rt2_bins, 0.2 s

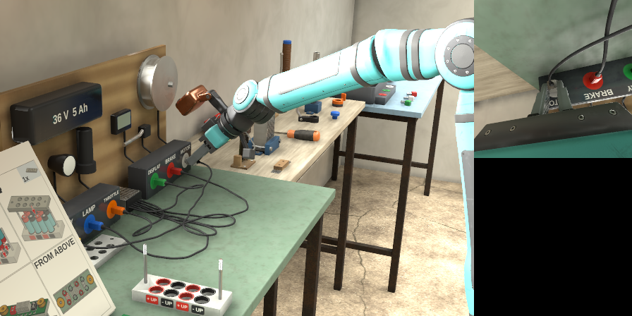R 796 -306 45, 69 -5 -73, 8 100 0, 16. Camera 242 1153 587, 28 -90 -33, -95 -30 3

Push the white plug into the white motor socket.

0 129 128 128 128 128 128 255
